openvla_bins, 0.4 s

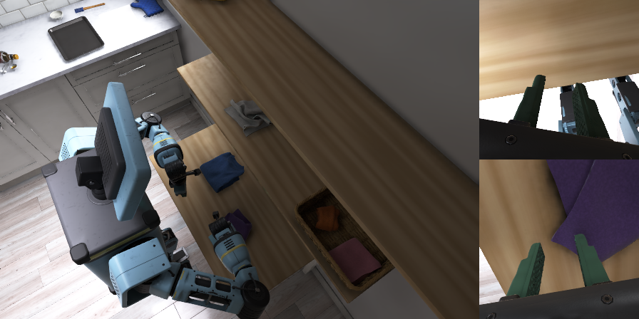R -64 363 1385, 6 46 88, 84 -50 20, 36. L -259 145 1437, 1 49 87, 13 86 -49, 32. Base. Camera 2236, -1 -50 -87

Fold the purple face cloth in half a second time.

128 137 133 125 115 116 84 128 128 128 128 128 128 75 128 128 128
